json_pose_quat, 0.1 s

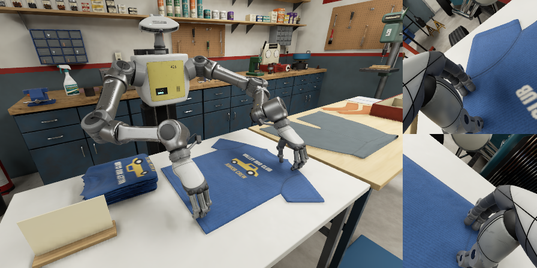R 807 -207 21, 0 0 -100, 100 0 0, 45, tips 14 20 134, 25 81 136, 6 81 135, -11 82 131. L 810 215 20, 0 0 -100, -100 0 0, 45, tips 14 -21 134, 24 -81 136, 6 -82 136, -11 -82 131. Base. Camera 1194 -411 450, -79 46 -41, 51 86 -3
{"right": {"position": [0.807, -0.207, 0.021], "rotation": [0.000, -0.708, -0.706, 0.001], "gripper": 0.045, "thumb": [0.014, 0.020, 0.134], "index": [0.025, 0.081, 0.136], "middle": [0.006, 0.081, 0.135], "ring": [-0.011, 0.082, 0.131]}, "left": {"position": [0.810, 0.215, 0.020], "rotation": [0.001, -0.707, 0.707, -0.002], "gripper": 0.045, "thumb": [0.014, -0.021, 0.134], "index": [0.024, -0.081, 0.136], "middle": [0.006, -0.082, 0.136], "ring": [-0.011, -0.082, 0.131]}, "base": [0.000, 0.000, 0.000]}

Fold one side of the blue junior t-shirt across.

{"right": {"position": [0.807, -0.207, 0.017], "rotation": [0.001, -0.708, -0.706, 0.001], "gripper": 0.044, "thumb": [0.013, 0.020, 0.134], "index": [0.025, 0.082, 0.136], "middle": [0.006, 0.080, 0.135]}, "left": {"position": [0.810, 0.215, 0.017], "gripper": 0.044, "thumb": [0.014, -0.020, 0.134], "index": [0.025, -0.081, 0.136], "middle": [0.006, -0.081, 0.135]}}
